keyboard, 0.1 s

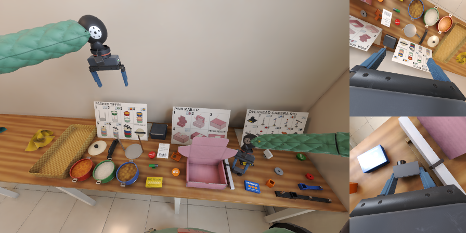R 423 836 370, -25 84 -47, -88 0 47, 57. L -288 300 534, 0 100 0, -100 0 -7, 110. Base. Camera 865, 0 69 72, 100 0 0

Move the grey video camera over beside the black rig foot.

R> d1 r4 w1 e1 x10
